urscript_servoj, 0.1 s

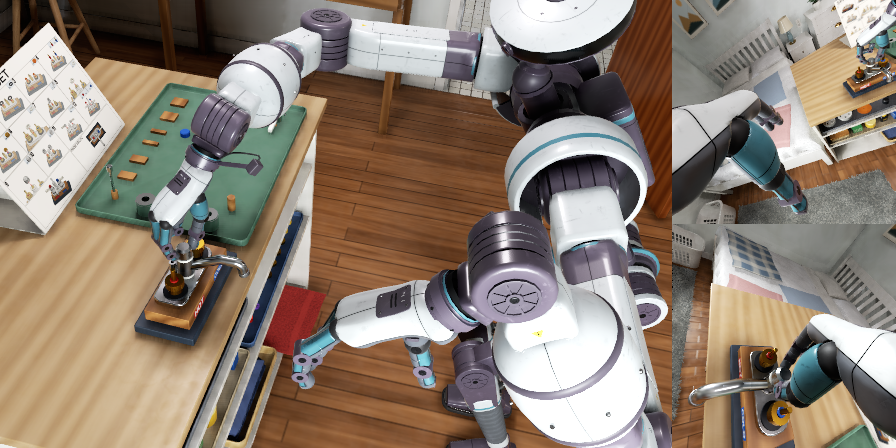R joints 122 9 -84 83 71 -63 31, 789 256 974, 0 0 -100, 69 72 0, 11, tips 20 37 153, 24 80 154, 9 56 88. L joints 15 78 72 104 87 -108 3, 451 679 1228, 1 0 -100, -100 0 -1, 119, tips 21 14 152, 30 -130 154, 6 -130 154. Torso joints 351. Camera 505 1172 1927, 0 -73 -68, -100 -6 6
servoj([2.1339, 0.1615, -1.4673, 1.4485, 1.2305, -1.1035, 0.5440]) # right
rq_move(232) # right
set_thumb([0.020, 0.037, 0.153]) # right
set_index([0.024, 0.080, 0.154]) # right
set_middle([0.009, 0.056, 0.088]) # right
servoj([0.2656, 1.3636, 1.2567, 1.8173, 1.5251, -1.8781, 0.0542]) # left
rq_move(0) # left
set_thumb([0.021, 0.014, 0.152]) # left
set_index([0.030, -0.130, 0.154]) # left
set_middle([0.006, -0.130, 0.154]) # left
set_torso([0.351])

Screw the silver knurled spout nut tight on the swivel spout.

servoj([2.1353, 0.1609, -1.4669, 1.4491, 1.2313, -1.1052, 0.5454]) # right
rq_move(223) # right
set_thumb([0.022, 0.033, 0.153]) # right
set_index([0.023, 0.085, 0.154]) # right
